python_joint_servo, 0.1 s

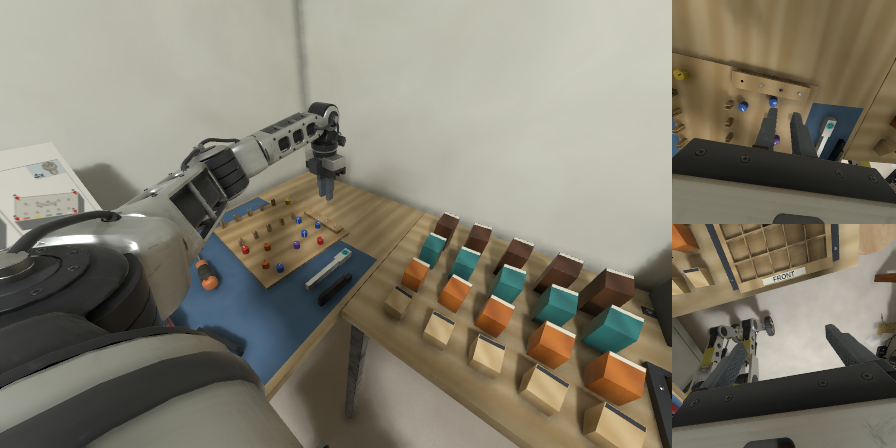R joints 33 100 -11 119 -71 105 -153, 294 -407 248, 0 0 -100, 0 -100 0, 110. L joints 78 51 -63 56 -106 101 -3, 531 451 128, -1 -1 -100, -8 -100 1, 20. Torso joints 391. Base. Head 40 37. Camera 107 56 458, 61 51 -61, 64 -77 0
right.servo_j([0.580, 1.753, -0.199, 2.071, -1.242, 1.829, -2.669])
right.gripper.move(0.110)
left.servo_j([1.364, 0.893, -1.104, 0.978, -1.843, 1.756, -0.051])
left.gripper.move(0.020)
torso.move(0.391)
base.move(0.000, 0.000, 0.000)
head.move(0.699, 0.650)

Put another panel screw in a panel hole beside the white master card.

left.servo_j([1.318, 0.862, -1.117, 0.908, -1.860, 1.673, -0.088])
